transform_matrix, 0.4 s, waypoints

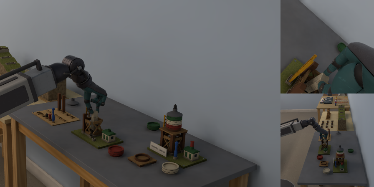R 680 -47 110, -1 1 -100, 99 -10 -1, 0, tips 16 37 122, 16 64 123, 7 32 70, -8 29 64, -17 31 57. Base. Camera -386 -1318 678, 69 66 -28, 70 -71 5
matrix: 0.102 0.995 -0.005 0.680 0.995 -0.102 0.007 -0.047 0.006 -0.006 -1.000 0.110; gripper: 0.000; thumb: 0.016 0.037 0.122; index: 0.016 0.064 0.123; middle: 0.007 0.032 0.070; ring: -0.008 0.029 0.064; little: -0.017 0.031 0.057
base: 0.000 0.000 0.000

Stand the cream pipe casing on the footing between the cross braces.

matrix: 0.102 0.995 -0.005 0.679 0.995 -0.102 0.007 -0.046 0.006 -0.006 -1.000 0.110; thumb: 0.018 0.050 0.116; index: 0.018 0.051 0.120; ring: -0.008 0.029 0.063; little: -0.016 0.030 0.058
